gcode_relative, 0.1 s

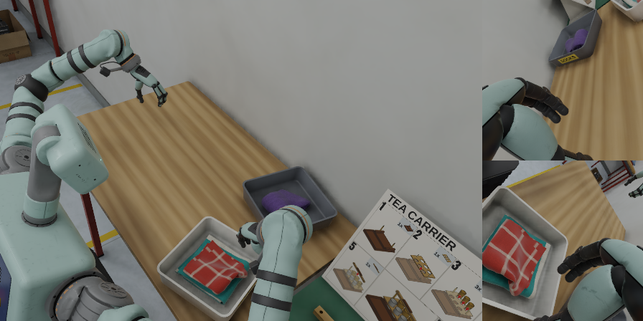R 460 -314 1012, 14 -11 -98, 6 99 -10, 55, tips 13 6 104, 18 73 105, 3 73 105. L 559 302 1012, 5 -7 -100, -57 82 -9, 50, tips 13 -8 105, 17 -70 105, 3 -71 105. Base. Camera 48 -653 1784, 51 52 -68, 77 -63 10

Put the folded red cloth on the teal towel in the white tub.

M2
